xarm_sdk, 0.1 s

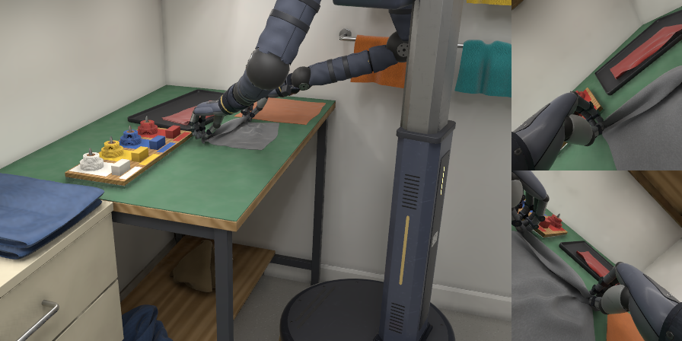R 488 -80 29, 42 11 -90, 87 24 43, 0, tips 13 37 126, 21 51 126, 4 50 126, -13 47 122, -28 49 109. L 491 142 28, 30 -1 -95, -95 2 -30, 0, tips 15 -43 122, 21 -56 125, 4 -54 124, -13 -53 122, -28 -54 109. Base. Camera -512 1481 596, 49 -79 -38, -85 -53 0
right.set_servo_cartesian([487.8, -80.2, 28.7, 154.3, 0.1, 105.3])
right.set_gripper_position(0)
right.move_thumb(13.5, 37.3, 125.7)
right.move_index(21.3, 50.6, 125.7)
right.move_middle(3.9, 49.9, 126.5)
right.move_ring(-12.5, 46.5, 122.0)
right.move_little(-27.8, 48.9, 109.4)
left.set_servo_cartesian([490.5, 141.5, 27.9, -162.5, 0.1, -91.4])
left.set_gripper_position(0)
left.move_thumb(15.4, -42.9, 122.4)
left.move_index(20.9, -56.5, 124.6)
left.move_middle(3.7, -54.4, 123.6)
left.move_ring(-12.8, -52.6, 122.0)
left.move_little(-27.9, -54.3, 109.3)
base.move(0.0, 0.0, 0.0)

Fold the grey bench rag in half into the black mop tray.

right.set_servo_cartesian([485.5, -80.8, 28.4, 155.8, 0.1, 105.3])
right.move_thumb(16.8, 58.1, 118.3)
right.move_index(20.1, 39.1, 121.1)
right.move_middle(4.6, 43.0, 123.4)
right.move_ring(-12.5, 47.4, 122.1)
right.move_little(-27.7, 49.7, 109.4)
left.set_servo_cartesian([489.4, 141.3, 27.7, -163.5, -0.2, -90.9])
left.move_thumb(16.0, -50.1, 119.8)
left.move_index(20.0, -50.6, 122.6)
left.move_middle(3.8, -53.3, 123.1)
left.move_little(-27.0, -54.7, 109.3)
